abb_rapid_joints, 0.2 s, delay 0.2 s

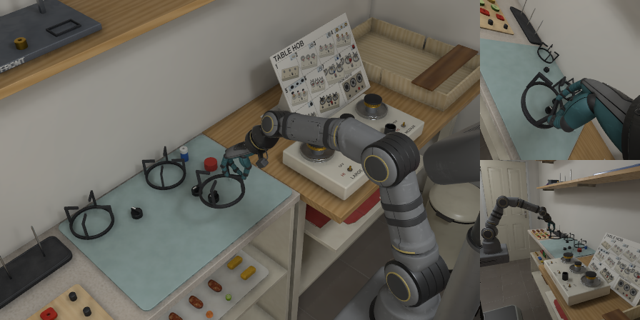R joints 15 21 10 91 21 37 -40, 576 1 207, -1 1 -100, 94 34 0, 17, tips 11 21 104, 17 67 106, 4 34 101. Torso joints 584. Base. Camera -147 712 1159, 53 -53 -66, -72 -69 -3
MoveAbsJ [14.6,20.7,9.9,91.1,20.9,36.9,-39.6], vmax, fine, tool0;
g_MoveTo 16.9;
Set_thumb [11.2,20.9,103.8];
Set_index [17.2,66.9,105.8];
Set_middle [3.7,33.8,101.0];
Set_torso [583.6];
Set_base [0.0,0.0,0.0];

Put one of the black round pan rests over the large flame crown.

MoveAbsJ [15.0,17.7,1.0,94.8,15.8,32.6,-25.3], vmax, fine, tool0;
g_MoveTo 2.4;
Set_thumb [15.4,43.4,96.8];
Set_index [17.2,41.9,99.8];
Set_middle [3.7,33.6,101.0];
Set_base [0.0,0.2,0.0];
